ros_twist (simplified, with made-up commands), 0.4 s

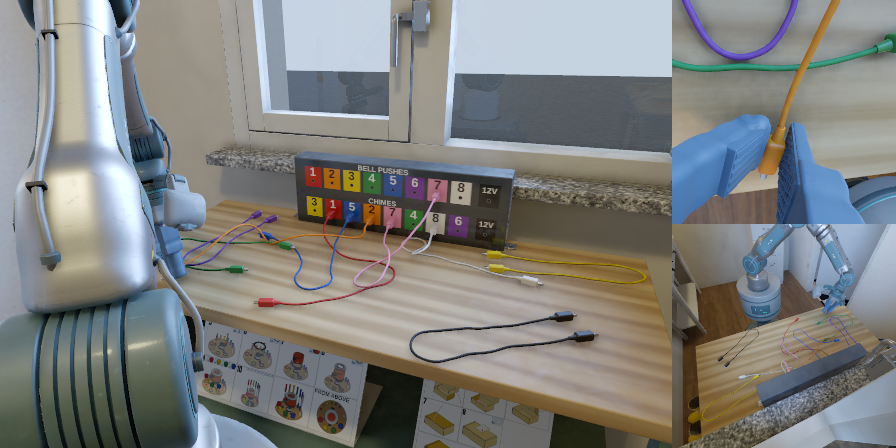R 330 443 22, -2 -23 -97, 3 -97 23, 12. Base. Camera -60 -317 460, 68 61 -40, 66 -75 -3

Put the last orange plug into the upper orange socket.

twist: {linear: {x: -0.002, y: -0.001, z: 0.039}, angular: {x: 0.00, y: 0.00, z: 0.00}}
gripper: {position: 0.000}
cmd_vel: {linear: {x: 0.000, y: 0.000}, angular: {z: 0.000}}
